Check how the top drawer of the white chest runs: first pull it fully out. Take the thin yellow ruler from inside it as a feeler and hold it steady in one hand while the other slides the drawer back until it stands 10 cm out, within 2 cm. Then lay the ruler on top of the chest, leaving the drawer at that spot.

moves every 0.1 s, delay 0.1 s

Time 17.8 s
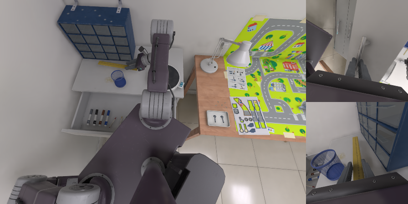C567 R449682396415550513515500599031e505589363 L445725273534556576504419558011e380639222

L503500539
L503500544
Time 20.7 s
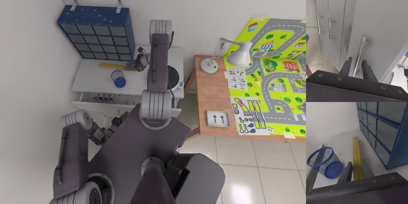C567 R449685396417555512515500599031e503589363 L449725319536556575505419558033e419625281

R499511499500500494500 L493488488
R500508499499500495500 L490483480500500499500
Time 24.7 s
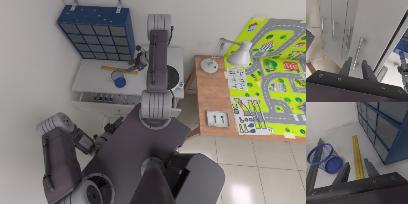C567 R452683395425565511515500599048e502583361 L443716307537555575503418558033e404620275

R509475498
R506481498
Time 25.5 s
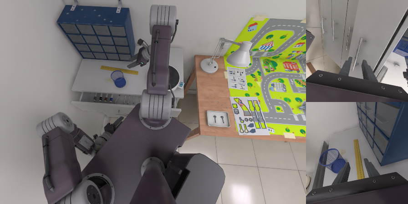C567 R456673394424565511515500599048e505573357 L443716307536555575503418558033e404620275

hold
hold
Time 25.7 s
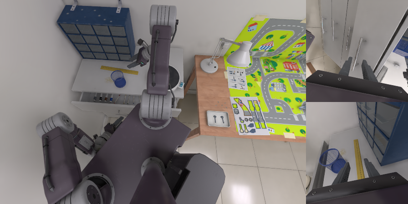C567 R456673394424565511514500599048e505573357 L443716307536555575503418558033e404620275

hold
hold
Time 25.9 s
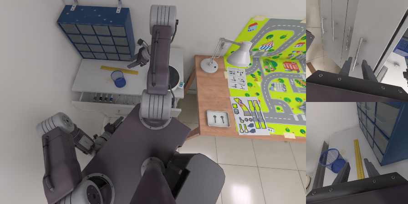C567 R456673394424565511514500599048e505573357 L443716307536555575503418558033e404620275

done
